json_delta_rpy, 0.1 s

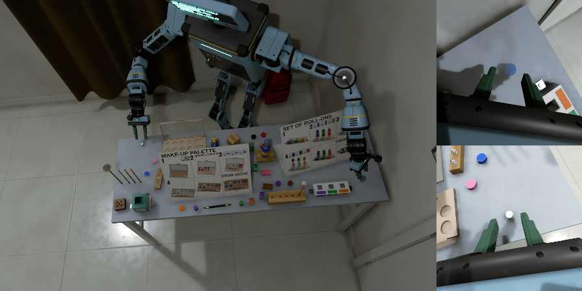R 587 -258 45, 59 33 -73, 49 -87 0, 40. L 223 853 58, 8 44 -90, 98 -18 0, 46. Base. Camera 1063 657 1605, -36 -29 -89, -51 86 -7

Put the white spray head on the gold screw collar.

{"right": {"position": {"x": 6.1, "y": 3.2, "z": -6.2}}, "left": {"position": {"x": 0.6, "y": 3.9, "z": -8.9}}}
